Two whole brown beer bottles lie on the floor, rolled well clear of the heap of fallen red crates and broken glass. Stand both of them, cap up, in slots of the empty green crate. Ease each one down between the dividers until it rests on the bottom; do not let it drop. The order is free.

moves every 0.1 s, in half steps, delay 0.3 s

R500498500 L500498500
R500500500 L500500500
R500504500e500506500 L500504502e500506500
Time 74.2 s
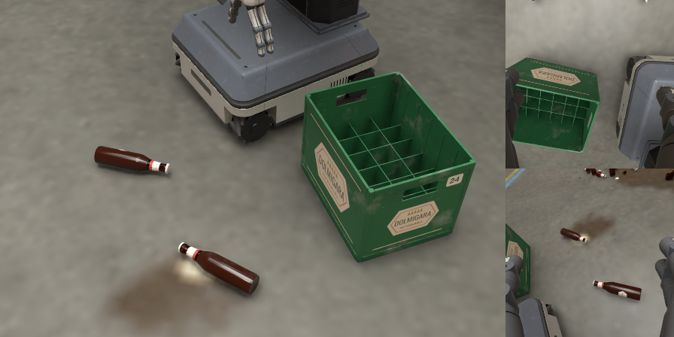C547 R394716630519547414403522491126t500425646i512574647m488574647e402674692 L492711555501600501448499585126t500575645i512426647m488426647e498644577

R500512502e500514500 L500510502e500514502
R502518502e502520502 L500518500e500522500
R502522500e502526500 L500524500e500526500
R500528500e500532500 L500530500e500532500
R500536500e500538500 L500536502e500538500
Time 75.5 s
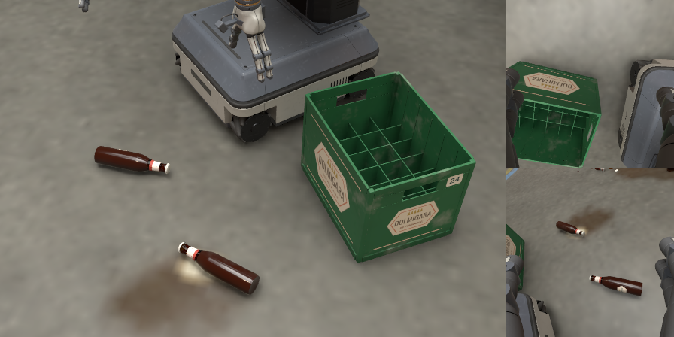C547 R394735630519547414403522491126t500425646i512574647m488574647e402693692 L492730554501600501448499585126t500575645i512426647m488426647e498662577

R500534502e500536500 L500534500e500538500
R500538500e500540500 L500538500e500542500
R500538500e500540500 L500538500e500540500
R502532500e500534500 L500532502e500534502
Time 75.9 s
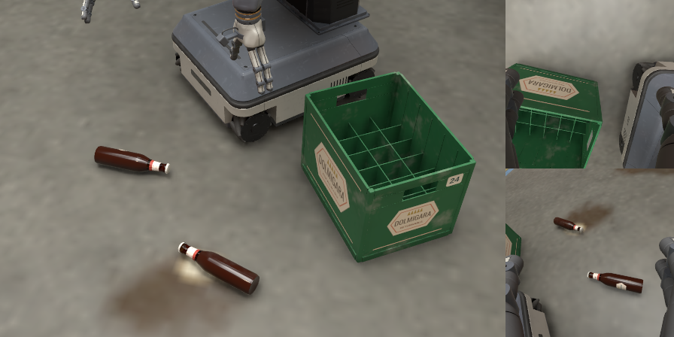C547 R394744631519547414403522491126t500425646i512574647m488574647e402701692 L492738555501600501448499585126t500575645i512426647m488426647e498671577

R500532500e502536500 L500532502e500536502
R500538500e500542500 L500538500e500542500
R500544502e500544500 L500544500e500546498
R500538502e500540500 L500538500e500540500
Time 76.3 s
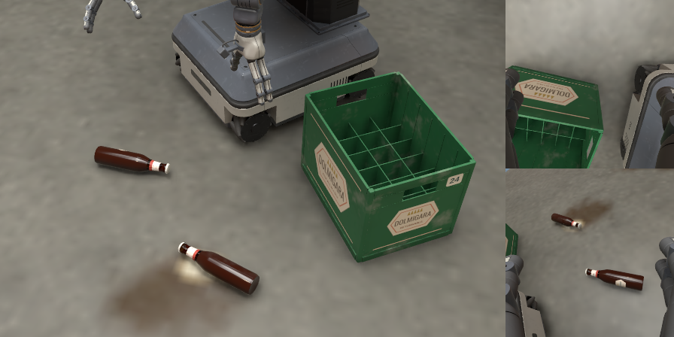C547 R394752631519547414403522491126t500425646i512574647m488574647e402710692 L492747555501600501448499585126t500575645i512426647m488426647e498679577

R500534500e500536500 L500534500e500538500
R500536500e500538500 L500534502e500538502
R500538500e500540500 L500536502e500540502
R500540500e500542500 L500540500e500542500
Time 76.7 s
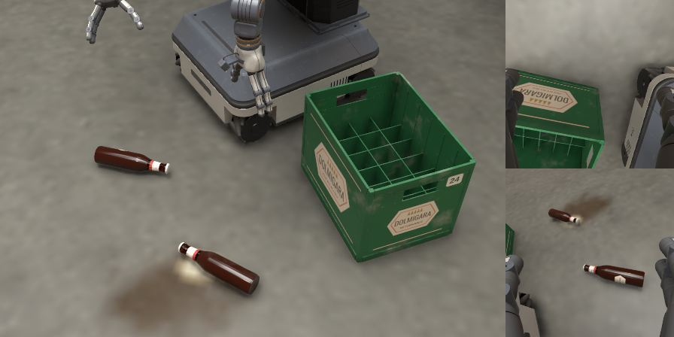C547 R394761631519547414403522491126t500425646i512574647m488574647e402719692 L492755555501600501448499585126t500575645i512426647m488426647e498688577

R500536500e500538500 L500538500e500540500
R502530500e502534500 L500532500e500534500
R502536502e502538500 L500536500e500538500
R500538502e500542500 L502538500e500540500
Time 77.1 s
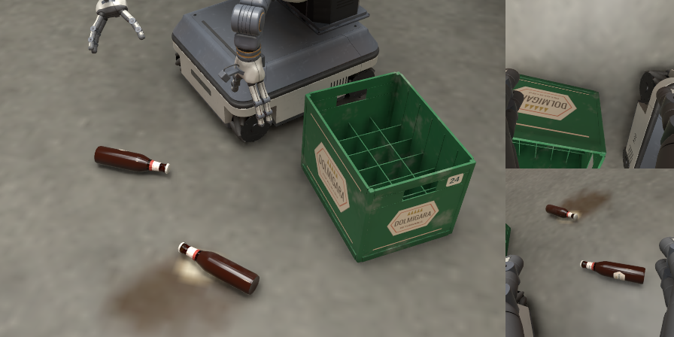C547 R394770630519547414403522491126t500425646i512574647m488574647e402727692 L492764555501600501448499585126t500575645i512426647m488426647e498697577

R498540500e500542500 L502540500e500544500
R500538500e500540500 L500538502e500540500
R500536500e500540500 L500536502e500538502
R500542500e500544500 L500540500e500542500
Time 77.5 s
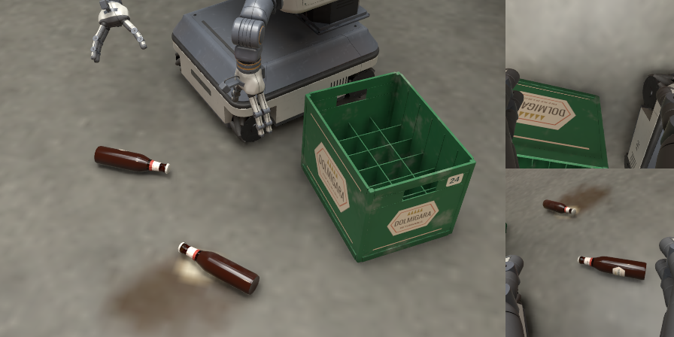C547 R394778631519547414403522491126t500425646i512574647m488574647e402736692 L492773554501600501448499585126t500575645i512426647m488426647e498705577

R500540500e500542500 L500540500e498542500
R500534500e502538500 L500534500e500538500
R500536500e502540500 L500536500e500540500
R500542500e500544500 L500542500e500544500
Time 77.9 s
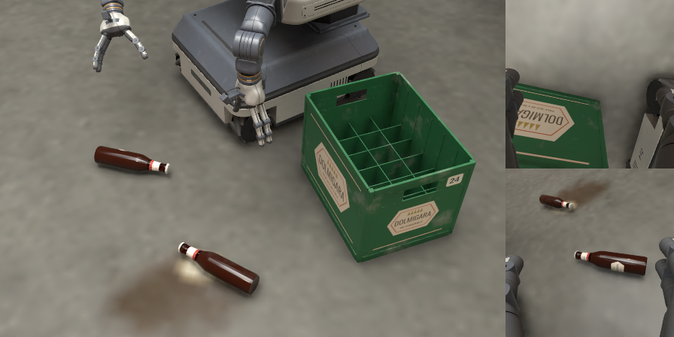C547 R394787631519547414403522491126t500425646i512574647m488574647e402745692 L492782555501600501448499585126t500575645i512426647m488426647e498714577

R500540502e500542500 L500540500e500542500
R500540502e502542500 L500540500e500542500
R500536500e500538500 L500536500e500538500
R500532500e502534500 L500530502e500534500
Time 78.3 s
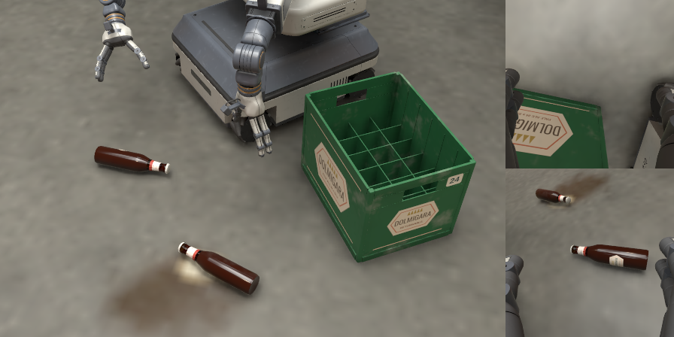C547 R394795630519547414403522491126t500425646i512574647m488574647e402754692 L492789555501600501448499585126t500575645i512426647m488426647e498723577

R502532500e502534500 L500532502e500534502
R500530500e500532500 L500530500e500534500
R500532500e500534500 L500532500e500536500
R500532500e500536500 L500532500e500536500
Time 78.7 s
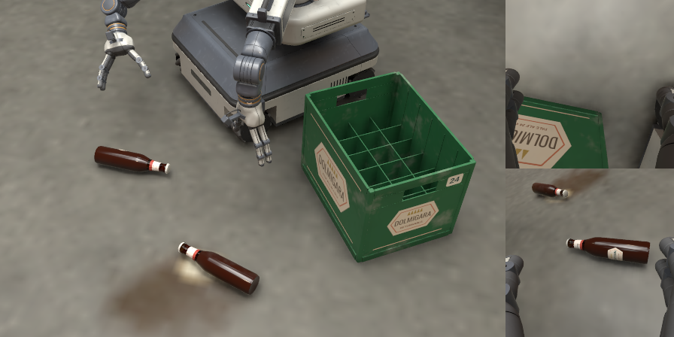C547 R394805631519547414403522491126t500425646i512574647m488574647e402762692 L492799555501600501448499585126t500575645i512426647m488426647e498731577

R500528500e502532500 L500528500e500534500
R500522500e502526500 L500522500e500526500
R500516500e500518500 L500516500e500520500
R500510500 L500510500
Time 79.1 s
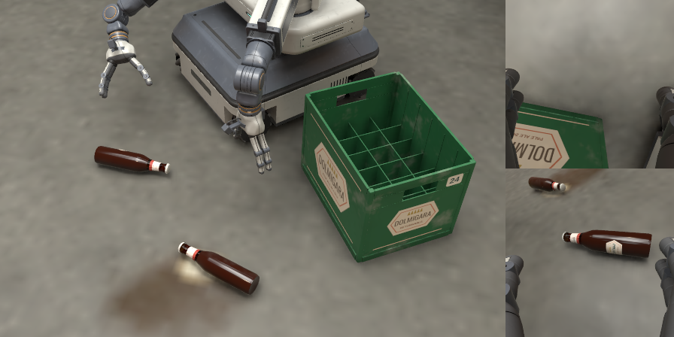C547 R394812631519547414403522491126t500425646i512574647m488574647e402770692 L492806555501600501448499585126t500575645i512426647m488426647e498739577

hold
hold
hold
L500500500
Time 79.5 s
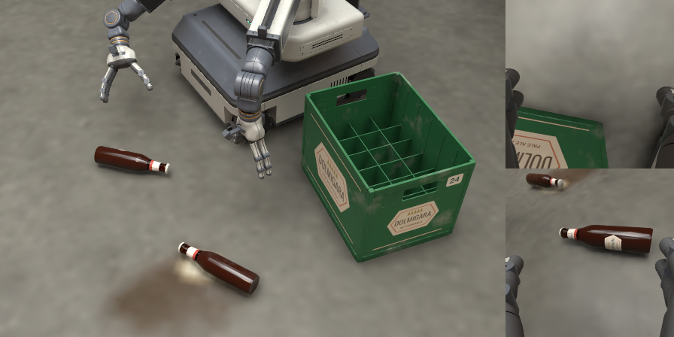C547 R394816630519547414403522491126t500425646i512574647m488574647e402774692 L492810555501600501448499585126t500575645i512426647m488426647e498743577

R500506502e500508502 L500506500e500510500
R500514502e502518502 L500514500e500516500
R500514500e500518500 L500514500e500516500
hold
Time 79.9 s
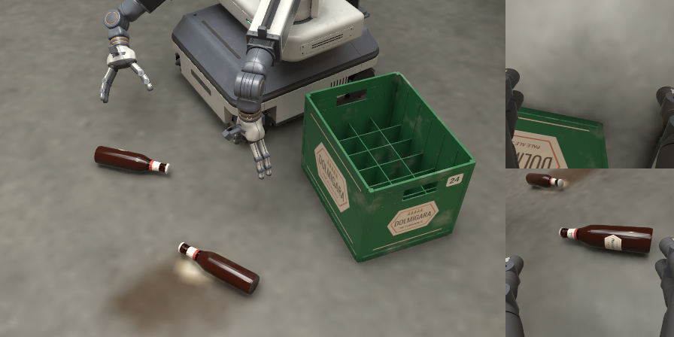C547 R394816630519547414403522491126t500425646i512574647m488574647e402774692 L492810555501600501448499585126t500575645i512426647m488426647e498743577

hold
R500498500
hold
hold
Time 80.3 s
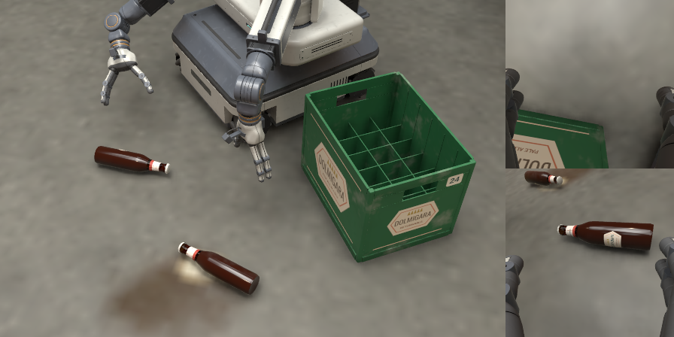C547 R394819631519547414403522491126t500425646i512574647m488574647e402777692 L492813554501600501448499585126t500575645i512426647m488426647e498746577

L493502491498506498500t500495500i500505500m500505500
L483508480493512495500t500488500i500512500m500512500
L471512468489518491500t500488500i500512500m500512500
L460516455486526490500t500490500i500511500m500511500
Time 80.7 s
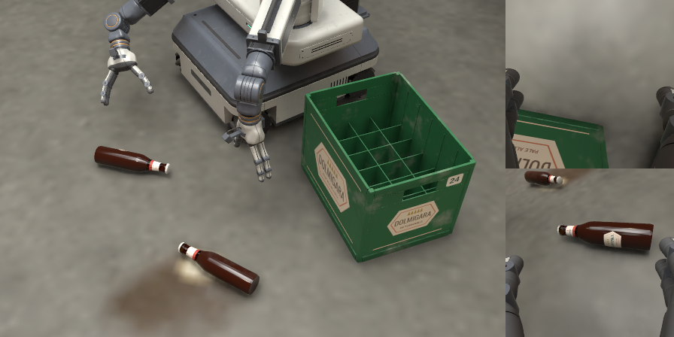C547 R394819631519547414403522491126t500425646i512574647m488574647e402777692 L491813554501600501448500586126t500575645i512426647m488426647e498746577

L448520443484534486500t500493500i500511500m500511500
L442522433484538484500t500495500i500511500m500511500
L438524432483538482500t500495500i500511500m500511500
L438524432483538480500t500494500i500511500m500511500
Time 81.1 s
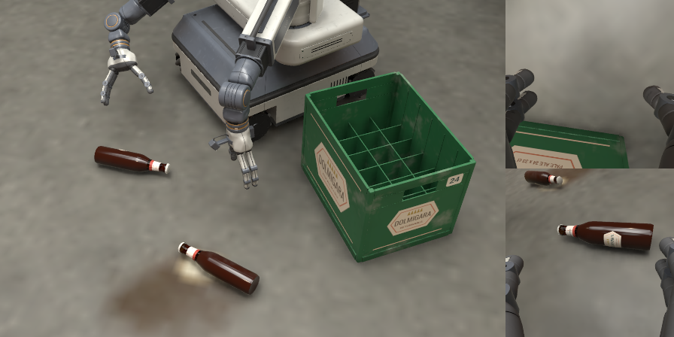C547 R394819631519547414403522491126t500425646i512574647m488574647e402777692 L484817546507599492463510592103t500561646i512441647m488441647e491749574

L438524432483538478500t500492500i500511500m500511500
L438524432485538478500t500491500i500511500m500511500
L441524435487538476500t500491500i500511500m500511500
L443524437488536471500t500491500i500505500m500505500
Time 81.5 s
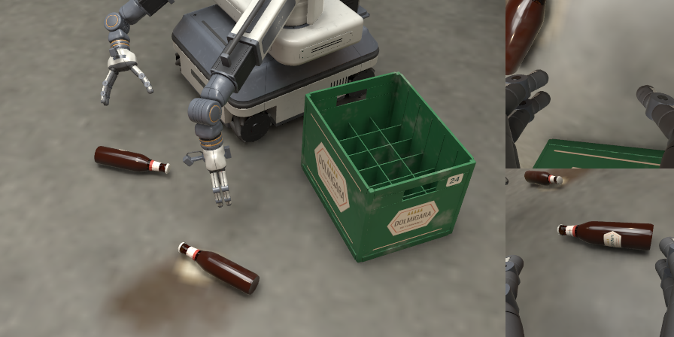C547 R394819631519547414403522491126t500425646i512574647m488574647e402777692 L473822532516596479490523597085t500555646i512453647m488453647e474756566

L450524442490534469500t500492500i500504500m500504500
L457524451492532471500t500492500
L469524466493526475500t500498499i500504499m500504499
L483520476495520478500t500492498i500509498m500509498
